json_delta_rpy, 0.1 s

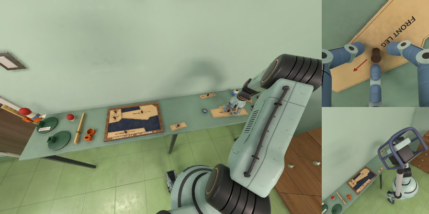R 397 -399 24, 0 0 -100, 98 18 0, 35, tips 0 -26 146, 22 13 146, -22 13 146. Base. Camera 42 197 713, 57 -10 -82, -17 -98 0

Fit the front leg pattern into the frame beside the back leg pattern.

{"arm": {"thumb": {"thumb_x": 0.0, "thumb_y": -1.3, "thumb_z": 1.8}, "index": {"index_x": 1.2, "index_y": 1.0, "index_z": 1.7}, "middle": {"middle_x": -3.6, "middle_y": 1.2, "middle_z": 0.6}}}
